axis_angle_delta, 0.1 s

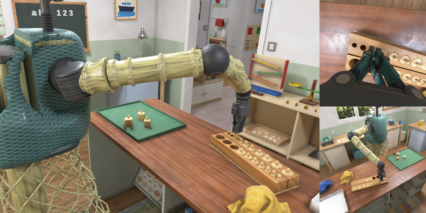R 848 -430 115, -1 0 -100, -21 -98 1, 5. Base. Camera -284 -1191 727, 57 74 -36, 80 -60 3

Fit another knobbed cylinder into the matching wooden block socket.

position: 0.0 0.1 -0.5; rotation: -0.32 0.95 0.01 0.2; gripper: 0.0
base: 0.0 0.0 0.0
